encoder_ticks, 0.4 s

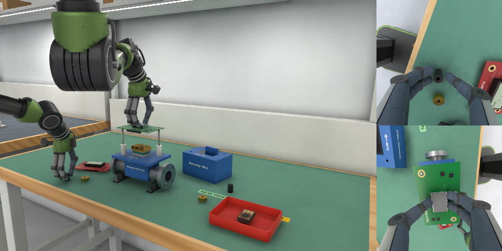R joints -26 1 101 -22 -69 -145, 495 -60 214, -1 0 -100, -99 12 1, 26, tips 0 -21 146, 12 22 146, -12 22 146. L joints -11 -15 83 -28 -34 -137, 392 190 23, 0 0 -100, 97 23 0, 22, tips 0 20 145, 12 -18 146, -12 -20 146. Torso joints 837. Base. Camera -292 -606 404, 89 42 -21, 42 -91 0
1753,2054,3202,1802,1265,396,26,0,-21,146,12,22,146,-12,22,146,1922,1881,2996,1731,1658,484,22,0,20,145,12,-18,146,-12,-20,146,837,0,0,2048

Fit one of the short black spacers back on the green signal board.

1753,2054,3203,1802,1265,396,10,0,-13,143,12,14,144,-12,15,144,1922,1885,2984,1724,1666,492,9,0,13,145,12,-10,147,-12,-13,146,837,0,0,2048
